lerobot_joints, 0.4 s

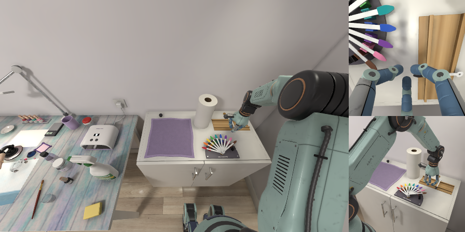R joints 15 35 92 4 45 11, 501 -143 69, -1 1 -100, 87 -49 -1, 17, tips 0 -16 146, 14 8 146, -14 8 147. Torso joints 253. Base. Camera 51 215 697, 65 4 -76, 6 -100 0
{"j1.pos": 15.4, "j2.pos": 34.8, "j3.pos": 92.3, "j4.pos": 3.8, "j5.pos": 44.9, "j6.pos": 11.3, "grip.pos": 12, "thumb_x.pos": 0.0, "thumb_y.pos": -16.2, "thumb_z.pos": 146.4, "index_x.pos": 13.9, "index_y.pos": 8.3, "index_z.pos": 146.3, "middle_x.pos": -14.3, "middle_y.pos": 8.0, "middle_z.pos": 146.7, "t1.pos": 252.6, "forward.pos": 0.0, "left.pos": 0.0, "turn_left.pos": 0.0}

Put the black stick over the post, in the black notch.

{"j1.pos": 16.2, "j2.pos": 44.4, "j3.pos": 74.5, "j4.pos": 3.0, "j5.pos": 52.3, "j6.pos": 57.4, "grip.pos": 12, "thumb_x.pos": 0.0, "thumb_y.pos": -16.2, "thumb_z.pos": 146.4, "index_x.pos": 13.5, "index_y.pos": 8.8, "index_z.pos": 146.3, "middle_x.pos": -14.2, "middle_y.pos": 7.8, "middle_z.pos": 146.7, "t1.pos": 252.6, "forward.pos": 0.0, "left.pos": -0.2, "turn_left.pos": 0.0}
